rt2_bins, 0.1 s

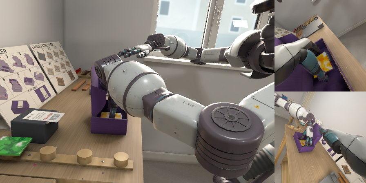R 670 -253 1037, 27 31 -91, 59 70 41, 35, tips 73 128 92, 38 178 119, 6 190 125. L 747 2 876, 1 -1 -100, -7 100 -1, 108, tips 21 7 154, 30 -122 155, 5 -122 155. Base. Camera 670 817 1227, -2 -96 -28, -99 0 10

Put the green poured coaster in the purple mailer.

0 128 128 128 128 128 128 179 128 128 128 128 128 128 128 128 128 125 133 142 128 128 128 23 128 128 128 128 128 128 128 128 128 128 128 128
